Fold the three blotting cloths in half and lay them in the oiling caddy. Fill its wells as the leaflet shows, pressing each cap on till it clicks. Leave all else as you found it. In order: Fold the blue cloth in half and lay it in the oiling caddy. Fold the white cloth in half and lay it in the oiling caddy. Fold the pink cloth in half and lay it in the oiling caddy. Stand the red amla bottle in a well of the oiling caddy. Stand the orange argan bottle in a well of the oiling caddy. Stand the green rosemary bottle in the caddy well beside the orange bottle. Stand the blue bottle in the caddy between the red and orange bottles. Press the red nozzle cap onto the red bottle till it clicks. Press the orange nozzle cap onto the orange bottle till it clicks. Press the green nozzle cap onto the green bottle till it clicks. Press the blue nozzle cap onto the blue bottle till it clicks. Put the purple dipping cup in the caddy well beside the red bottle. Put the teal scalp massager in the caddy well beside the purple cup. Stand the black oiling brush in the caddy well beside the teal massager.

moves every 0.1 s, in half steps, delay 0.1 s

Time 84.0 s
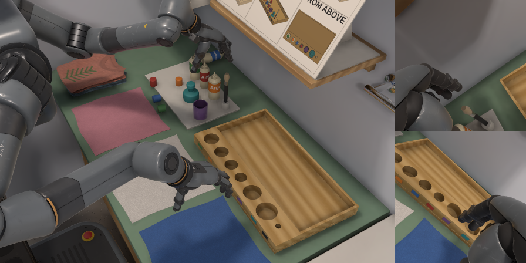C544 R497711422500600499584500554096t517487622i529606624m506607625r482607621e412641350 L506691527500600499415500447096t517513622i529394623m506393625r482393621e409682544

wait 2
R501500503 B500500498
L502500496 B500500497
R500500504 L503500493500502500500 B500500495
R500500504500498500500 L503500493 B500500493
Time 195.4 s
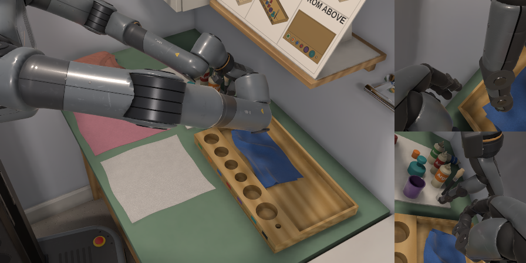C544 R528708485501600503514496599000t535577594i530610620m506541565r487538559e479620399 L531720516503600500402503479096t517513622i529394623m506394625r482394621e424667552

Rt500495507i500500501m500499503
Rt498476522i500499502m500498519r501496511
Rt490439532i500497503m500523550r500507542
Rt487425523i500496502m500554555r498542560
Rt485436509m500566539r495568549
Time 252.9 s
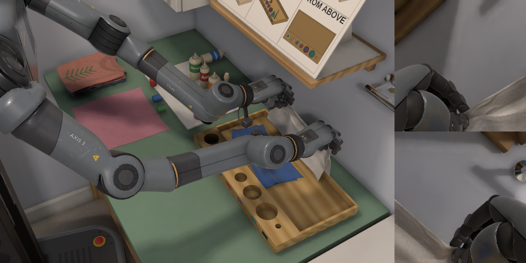C544 R580710461555579528570439536000t516545621i524557624m506557624r487551621e455675407 L557710500555579528430562465000t518452620i525439625m506443625r487448621e437663520

hold
hold
hold
hold
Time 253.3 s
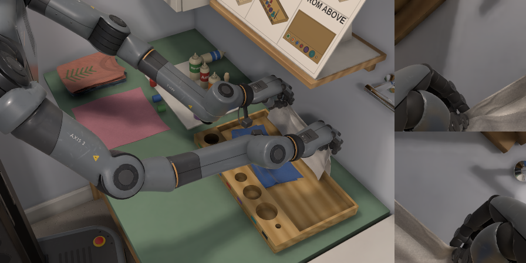C544 R580710461555579528570439536000t516545621i524557624m506557624r487551621e455675407 L557710500555579528430562465000t518452620i525439625m506443625r487448621e437663520

hold
R498502499 L498504499
R498506499 L496508498
R496512498 L496512498
R494514498 L494514498
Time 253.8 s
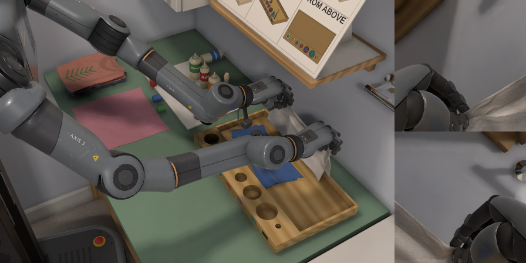C544 R580711461555579528570439536000t516545621i524557624m506557624r487551621e455676407 L557711500555579528430562465000t518452620i525439625m506443625r487448621e437663519

R492516494 L491516496
R490516494 L489516495
R485516494499500502500 L485514494499500502500
R482514491 L483514493
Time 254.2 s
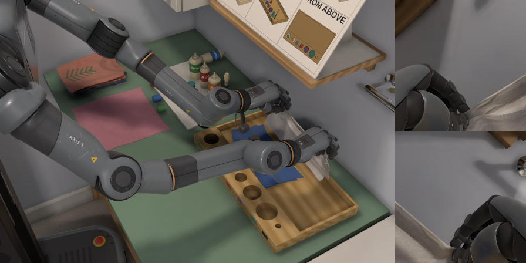C544 R578715460555579528570439536000t516545621i524558624m506557624r487551621e453677407 L555714500555579528430562465000t518452620i525439625m506443625r487448621e436664518

R480514490 L482514491499500502500
R480514490499500502500 L480512490
R482512491 L482512492497498501500
R484512491499500502500 L483516493
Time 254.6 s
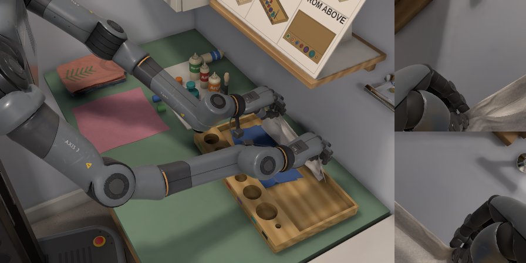C544 R574718458553580527571440536000t516545621i524557624m506557624r487551621e450679405 L551717497554580528429561464000t518452620i525439625m506443625r487448621e434667520

R484514491 L484514491499500502500
R482514491499500502500 L482514491498500504500
R482514492498500504500 L482516492498500504500
R482514491 L482514491
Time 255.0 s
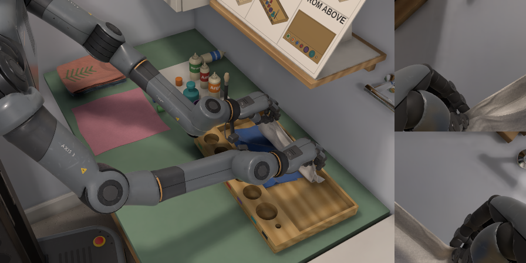C544 R571720456553581527572441536000t516545621i524557624m506557624r487551621e447681402 L548720496553581527428559463000t518452620i525439625m506443625r487448621e432669520

R484514491499500502500 L484514491499500502500
R484516491497500503500 L484514491498500504500
R484514491497500503500 L482514491498500504500e497504507
R482514491498500506500 L483514493498500506500e497504507
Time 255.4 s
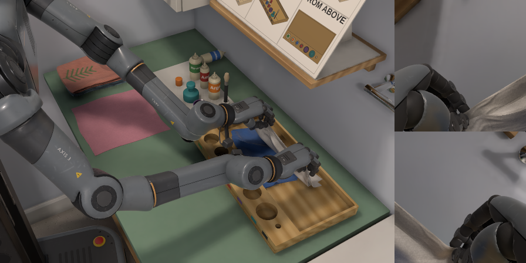C544 R566724454551582526573443537000t516545621i524557624m506557624r487551621e444683400 L544724494551582526427557463000t518452620i525439625m506443625r487448621e431671521

R482514492 L483514493498500506500
R483514493498500504500 L483514493498500506500
R484516491498500506500 L482514491496500505500
R484514491498500506500 L484516491
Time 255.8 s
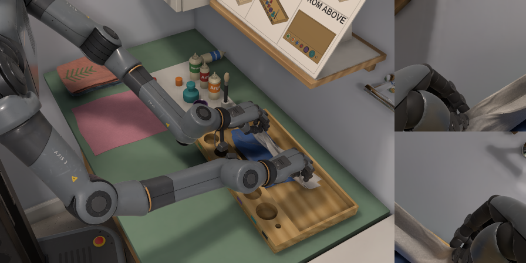C544 R562728452548584524575446538000t516545621i524557624m506557624r487551621e441684397 L540727492547584525425553462000t518452620i525439625m506443625r487448621e429672522

R484512491498500506500 L484516491498500504500
R484514491498498506500 L484514491498500506500
R484514491495498507500 L483514493496500509500
R484514491494500508500 L483514493495500511500
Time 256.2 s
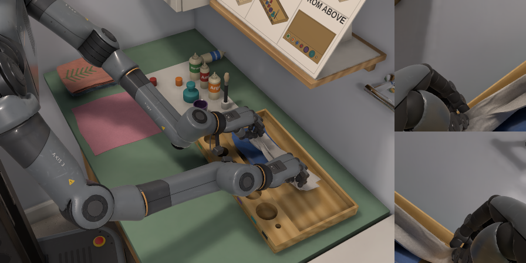C544 R559730450545586523577450539000t516545621i524557624m506557624r487551621e440683394 L536730490545586523423551461000t518452620i525439625m506443625r487448621e428674522

R484514491495500511500 L483514493494500510500
R484514491495500513500 L483516493494500510500
R486516492493500512500e511484479 L486516492495500511500
R485516494494500510500e512484481 L488514493493500512500
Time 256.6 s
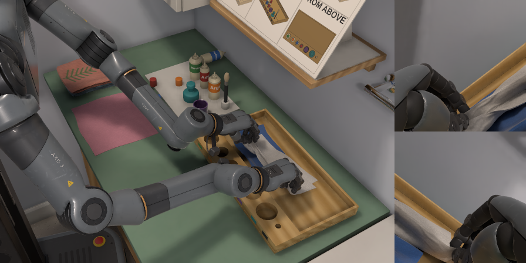C544 R555734448537591519581458541000t516545621i524557624m506557624r487551621e440682390 L532734488537591519419542459000t518452620i525439625m506443625r487448621e426675522

R488516493493500512500e514482482 L487514495493500512500
R490516494492500514500 L489514495494498515500
R493514497495500513500 L491512496495498513500
R493512495495500511500 L493510497494500510500
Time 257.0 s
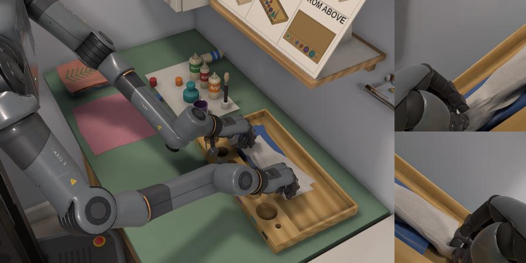C544 R552738447530594515584467543000t516545621i524557624m506557624r487551621e443678386 L529737487530594515416533457000t518452620i525439625m506443625r487448621e425676522

R495510496494500508500 L494508498494500508500
R496504498495500507500 L496504498498500506500
R498502499 L498502499498500504500
hold
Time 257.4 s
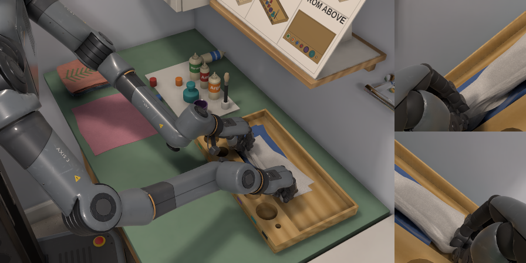C544 R551740446522597511586476544000t516545621i524557624m506557624r487551621e446676385 L528739486522597512414525456000t518452620i525439625m506443625r487448621e425676521

hold
hold
R502496501 L501496503501500498500
R506490502501500498500 L505492504
R509484504502500496500 L507488505502500496500
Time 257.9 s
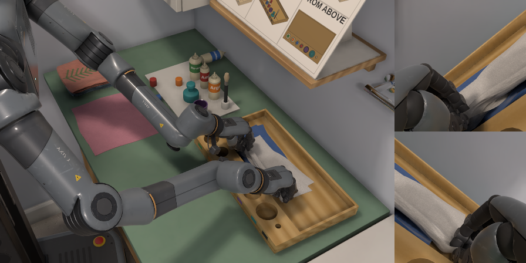C544 R551740446521597511587476544000t516545621i524557624m506557624r487551621e446675385 L528739486522597511414525456000t518452620i525439625m506443625r487448621e425676521

R510480506504500495500 L509482504502500494500
R512476507505500493500 L510476506504500495500
R514472508503500493500 L512472507505500493500
R516470509503500493500 L512470507503500493500
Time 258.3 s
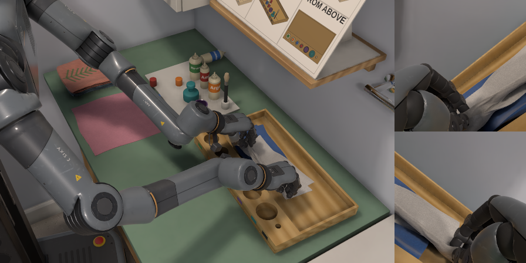C544 R553736447525596513586472543000t516545621i524557624m506557624r487551621e446675385 L530735487525596513415528456000t518452620i525439625m506443625r487448621e426675522

R516468509503500493500 L514470508503500493500
R516468509505500493500 L514470508503500493500
R517468507506500492500 L513470505503500493500e511490511
R517468507504500491500 L513470505505500493500
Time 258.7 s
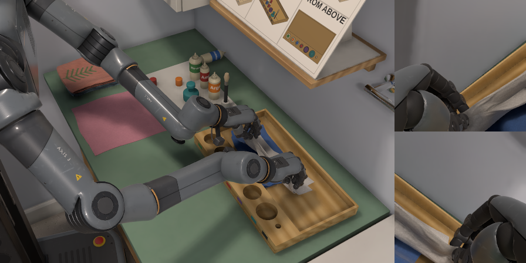C544 R556730449530594515584467543000t516545621i524557624m506557624r487551621e447675386 L533730488530594515416533457000t518452620i525439625m506443625r487448621e427674524

R514468508503500493500 L512468507506500492500
R516468509503500493500 L512468507504500491500
R515470506503500493500 L512468507503500493500
R514470508505500493500 L512470507505500493500
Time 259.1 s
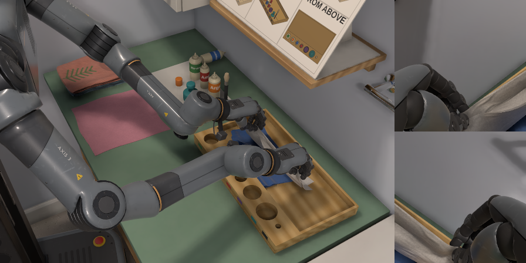C544 R561722451536592518582460542000t516545621i524557624m506557624r487551621e448675387 L536722490536591519419541458000t518452620i525439625m506443625r487448621e428673526

R516468509506500492500 L514472508505500493500
R518470509504500491500 L518474509504500491500
R518474509504500491500 L520476510504500491500
R521472511504500491500 L521476513504500491500
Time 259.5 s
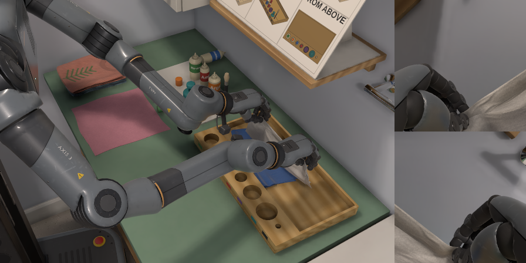C544 R564715453541589521579454540000t516545621i524557624m506557624r487551621e449675388 L540715492541588521421547460000t518452620i525439625m506443625r487448621e430671527

R521474511506500490500 L524478514505500489500
R521478511506500490500 L528480516506500490500
R521482511504500491500 L529484514506500492500
R521488511504500491500 L529492514504500491500
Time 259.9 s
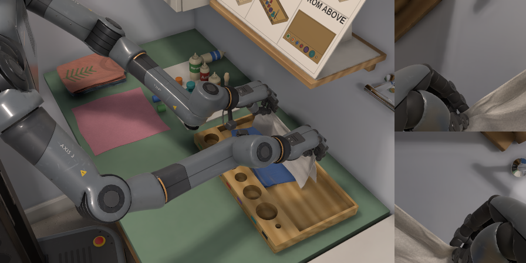C544 R569709455548584525575446538000t516545621i524557624m506557624r487551621e450676392 L546710495548584525425554462000t518452620i525439625m506443625r487448621e432668527

R520496508504500491500 L528498516504500491500
R520504510503500493500 L526506515503500493500
R518506509503500493500 L526508515503500493500
R516508509502500494500 L524512514502500494500
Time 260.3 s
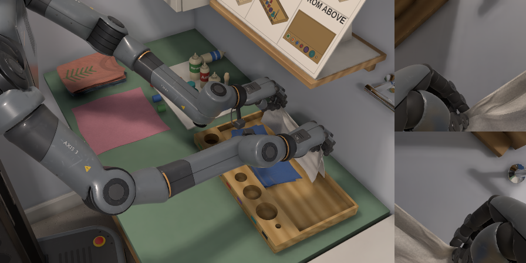C544 R574708457552581527572441537000t516545621i524557624m506557624r487551621e452677399 L552710498552581527428559463000t518452620i525439625m506443625r487448621e435665523

R512512507503502497500 L521512511502500496500
R508510506503500497500 L514512508502500496500
R506508502502500496500 L508508506
R502504501 L505504504
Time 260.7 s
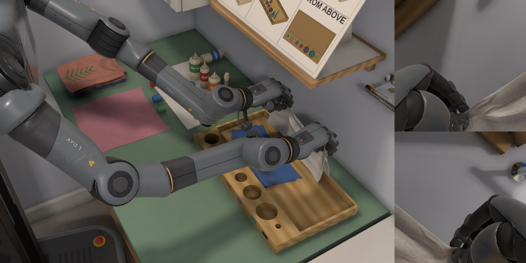C544 R577710459555579528570438535000t516545621i524557624m506557624r487551621e453677404 L557712500555578529430562464000t518452620i525439625m506443625r487448621e437663516

hold
hold
hold
hold
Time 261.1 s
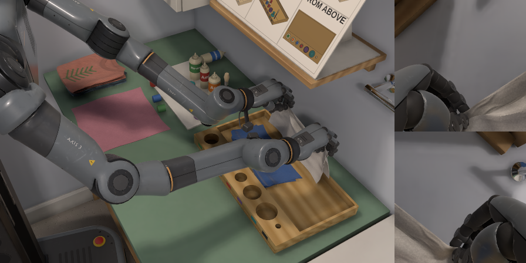C544 R578711460556578529569437535000t516545621i524557624m506557624r487551621e452677406 L558713501556578529431563464000t518452620i525439625m506443625r487448621e437662515

hold
hold
hold
hold
